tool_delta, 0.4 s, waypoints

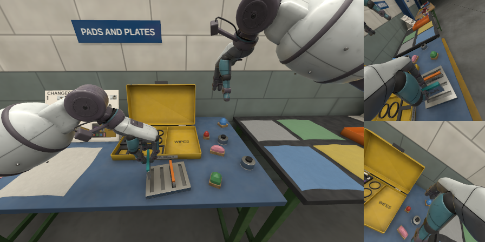R 154 129 481, 0 100 0, 0 0 100, 119, tips 21 -14 152, 30 130 154, 6 130 155. L -122 331 321, 0 100 1, -94 0 -33, 0, tips 21 -45 152, 24 -70 155, 9 -55 79. Base. Camera 1302, 0 48 88, 100 0 0

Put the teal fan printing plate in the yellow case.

R500500500 L394519495501499444500t502486496i502514495m500501500
